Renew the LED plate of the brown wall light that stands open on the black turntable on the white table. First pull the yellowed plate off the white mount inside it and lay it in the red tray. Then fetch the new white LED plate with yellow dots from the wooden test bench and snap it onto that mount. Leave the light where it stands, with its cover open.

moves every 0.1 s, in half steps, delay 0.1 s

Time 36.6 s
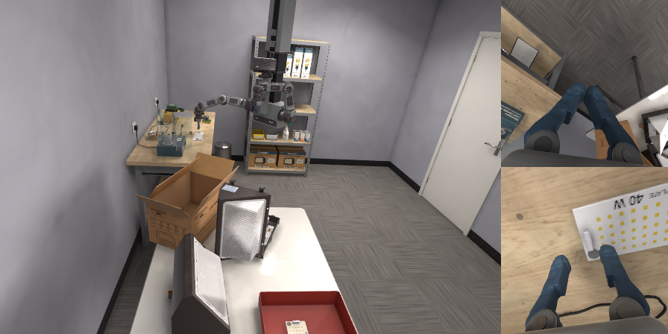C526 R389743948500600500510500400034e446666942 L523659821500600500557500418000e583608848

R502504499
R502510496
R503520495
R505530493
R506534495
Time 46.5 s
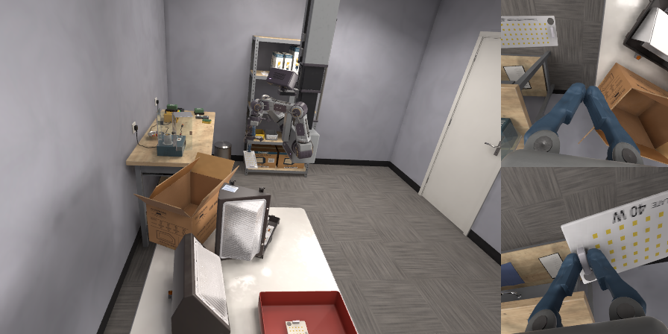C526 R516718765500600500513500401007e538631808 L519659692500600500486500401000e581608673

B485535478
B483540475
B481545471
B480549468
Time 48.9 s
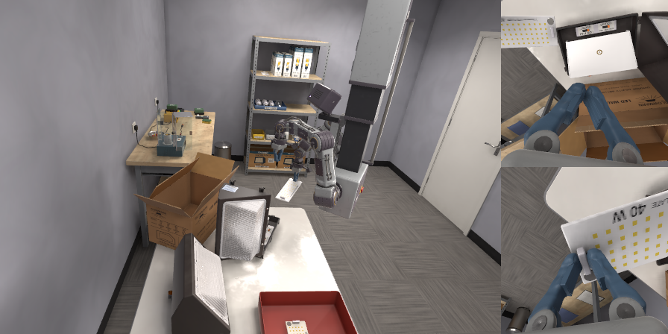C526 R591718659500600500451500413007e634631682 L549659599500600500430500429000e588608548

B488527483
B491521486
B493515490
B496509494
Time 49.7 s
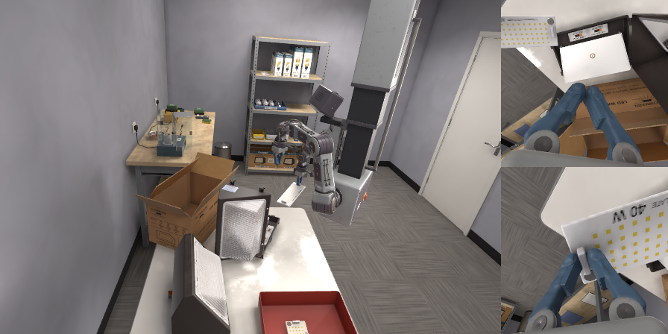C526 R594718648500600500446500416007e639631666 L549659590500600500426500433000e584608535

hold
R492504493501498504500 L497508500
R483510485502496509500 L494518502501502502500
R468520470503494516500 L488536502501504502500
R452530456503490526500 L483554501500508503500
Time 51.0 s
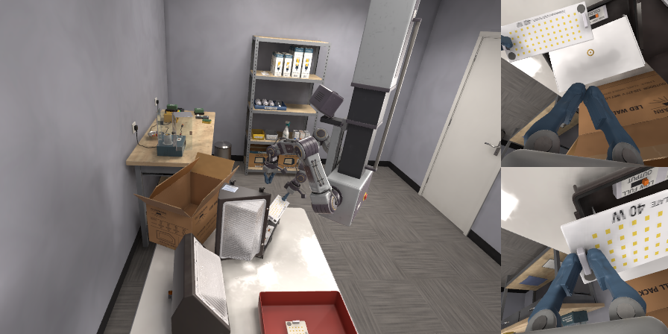C526 R568735625455589507464489407007e614640656 L539691592494600501418496443000e570613538

R428544430507484541500 L465604505503514507500
R436538436506486536500 L467602504502512506500
R451528452505488529500 L468600505502512506500
R468518467504492520500 L468598505503512507500
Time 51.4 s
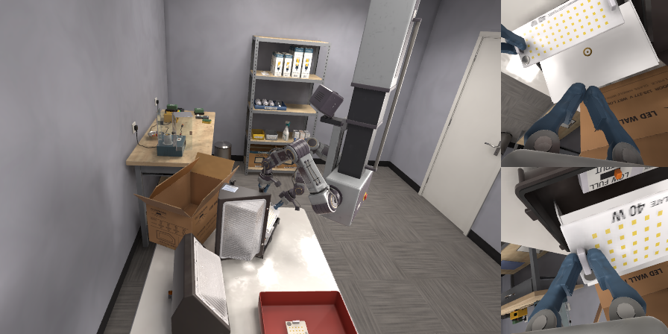C526 R556743613436577507474487404007e602652646 L533708592491600502414494450000e562619543

R482510481 L471590505503512507500
L475578504502510506500
R497500497 L481558502501508504500
L486538501
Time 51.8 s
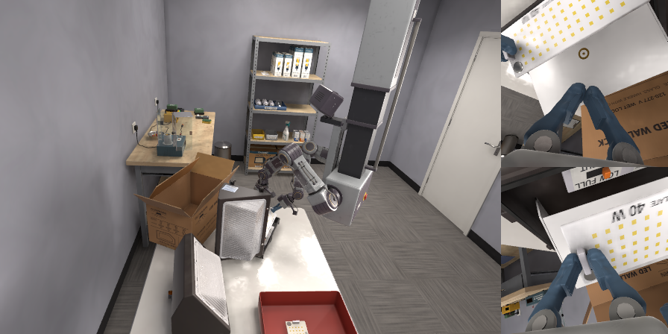C526 R553744610431572506478487403007e598656642 L529723593488599504411491455000e556627549

L491520502
L496508501501502502500
L498502501
L500500500
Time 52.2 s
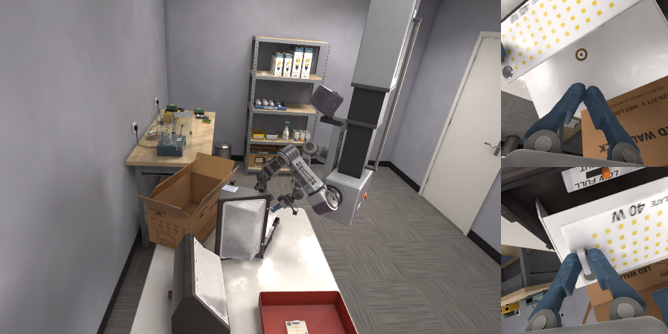C526 R553744610431572506478487403007e598656642 L527727593487599505410491457000e554630551

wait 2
R494500502
R488504504
R476508509 L500506500501500502500
R464510513500500503500 L503514500504502505500
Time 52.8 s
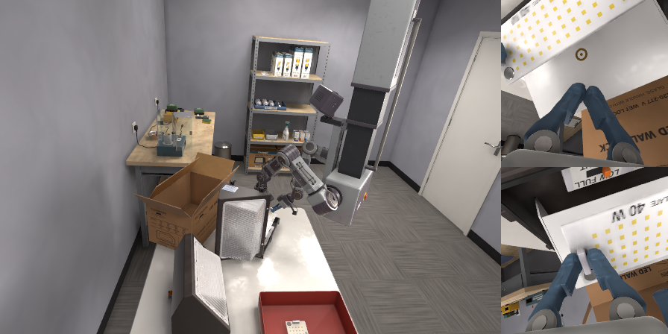C526 R552745610431572506478487403007e598656642 L527727593487599505410490457000e554630551

R453514518500502503500 L506530501506504508500
R447516520 L507542502510506512500
R447518520 L508556501514508514500
R451516519 L510566502517510517500
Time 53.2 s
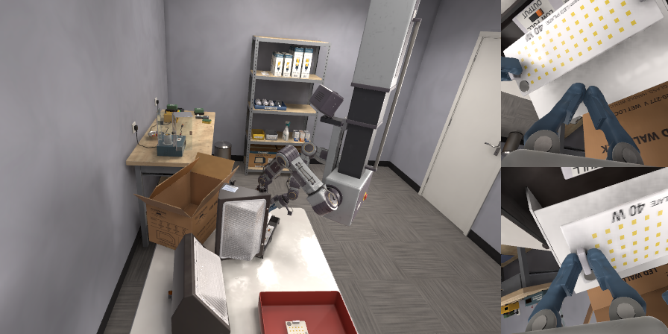C526 R545747613431572507477487404007e598658642 L528731593483598508410488458000e553631552

R463516515497500503500 L511570501517512517500e479542515
R475514510 L510568502517510517500e478548518
R482512507 L507558502515508516500
R488508504 L503550503511506514500
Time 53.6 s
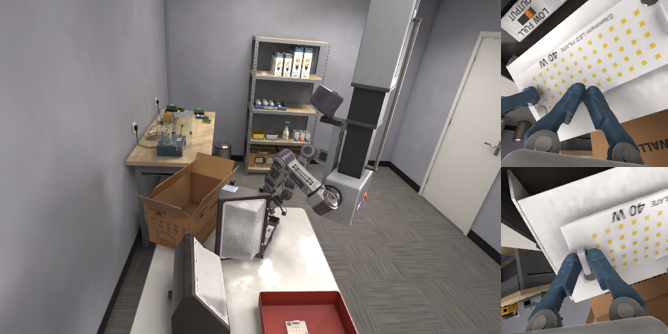C526 R538750616431572507477486404007e597662642 L530743594474595518409483463000e550638555

R493506501 L498536504508506509500
R496504501 L493526503
L493516503
L494510502
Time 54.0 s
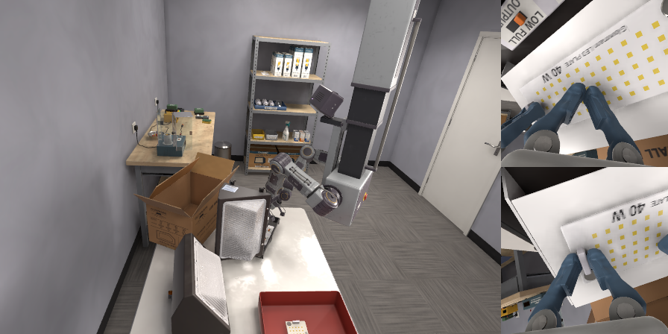C526 R536752616430571506477486404007e597663642 L529750594469592524409479465000e548643557

L494508502
L493508503
L490510503
L491510502
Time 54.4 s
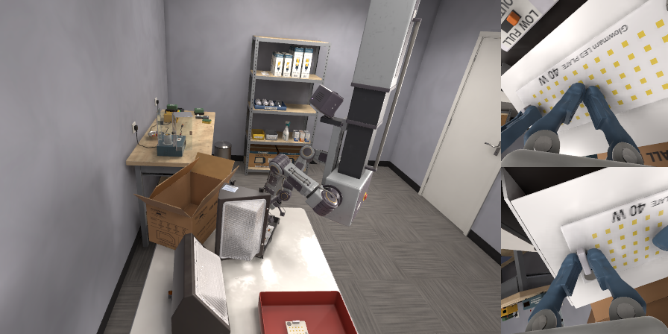C526 R536752616430571506477486404007e597663642 L528751595469592524409479465000e547645557

R500500500500500500500 L490510503
L491510502
L496504501
L502498499
L509490495
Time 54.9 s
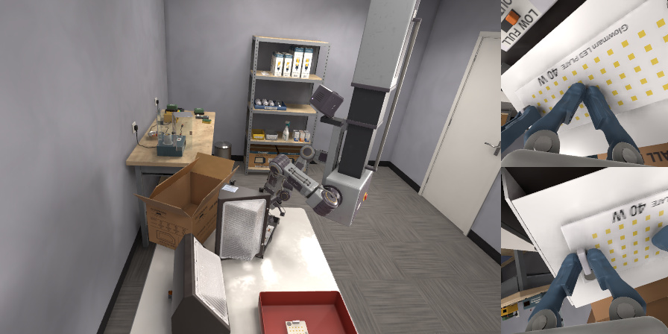C526 R536752616430571507477486404007e597663642 L528751595469592525409479465000e547645557

L515482493
R500498500 L516480495
R502496499 L512484496
hold
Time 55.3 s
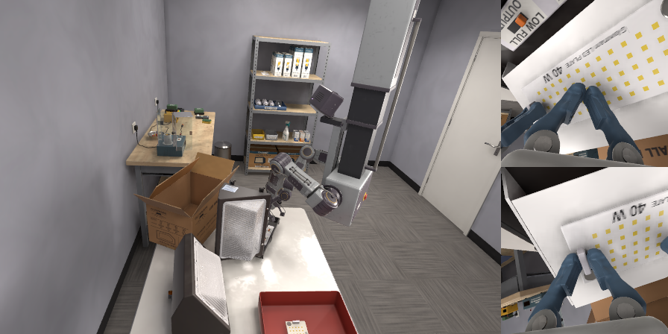C526 R536752616430571507477486404007e597663642 L530749594469592525409479465000e548643557

R502494499 L504496499
hold
hold
R502496499
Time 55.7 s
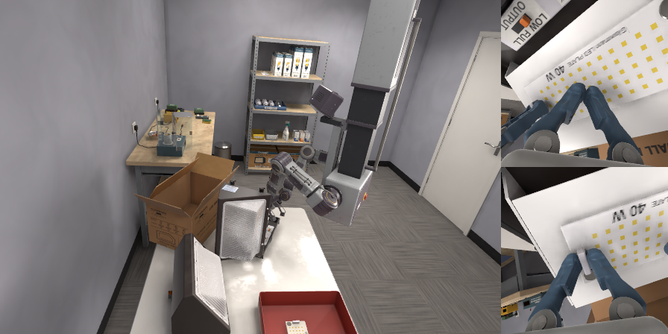C526 R536751616430571507477487404007e597663642 L531748594469592524409479465000e549642557

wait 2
R500498500500500500523 L499494498500498500530
L499488498499498498500
L496472498496496495500
L494458499494496492500
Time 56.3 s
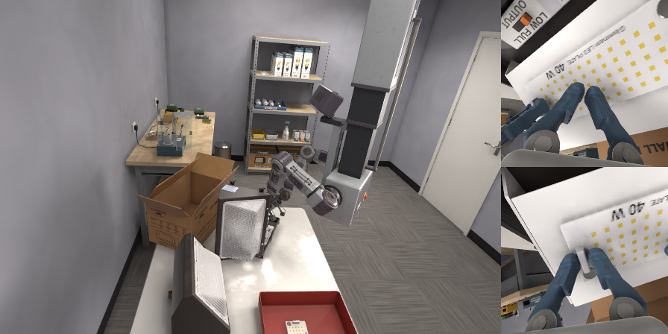C526 R536751616430571507477487404015e597663641 L531747594470592524409479464005e549641556

R503500500 L493442501491494489500
R507494499 L492432499487494487500
R516484497 L492424499486492486500
R525474496501500502520 L492420499486492486500
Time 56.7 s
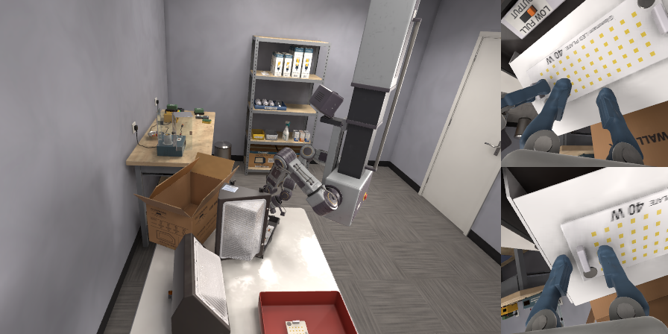C526 R537751616430571507477487404030e597662642 L530737594475595518409483462030e552634553

R538458490 L492420499487492484500
R549444484 L492422499489492486500
R559432478 L492430499489492486500
R565424473 L492438499488492489500
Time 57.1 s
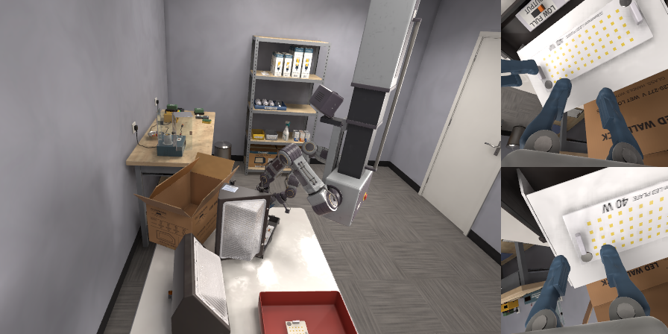C526 R544743614430571507477487404040e599657643 L528724593482598510410488459030e556627549

R563426473 L494454499491494492500
R555434476 L497470500
R543450483 L497484500497498497500
R530466489
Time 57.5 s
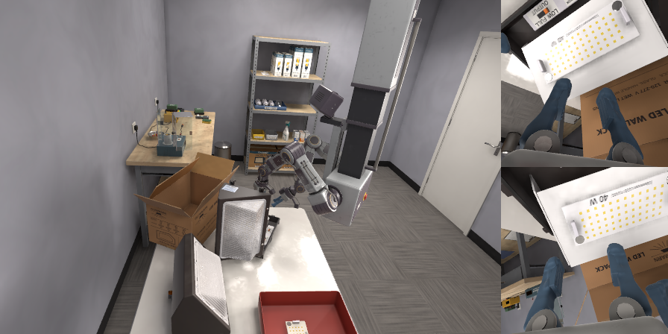C526 R554731610430571507477487404050e602646642 L528716593486599505410490457030e558624547

R515482493
R506492498 L500500500
hold
hold
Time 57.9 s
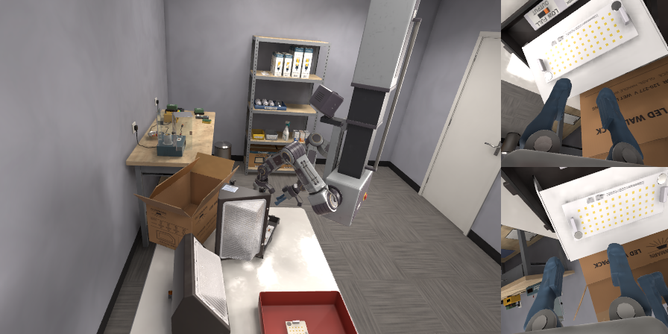C526 R557728609430571507477487404050e603642640 L527716593487599505411490456030e558624547

R500500500
hold
hold
hold
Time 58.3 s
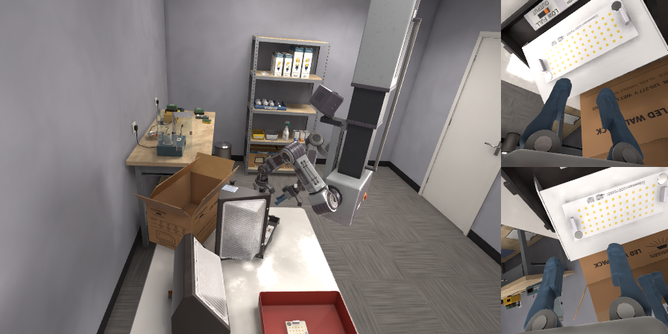C526 R557728609430571507477487404050e603642640 L527716593487599505411490456030e558624547

hold
hold
hold
hold
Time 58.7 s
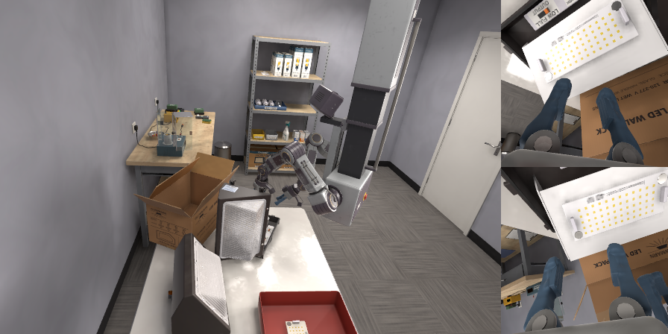C526 R557728609430571507477487404050e603642640 L527716593487599505411490456030e558624547

done
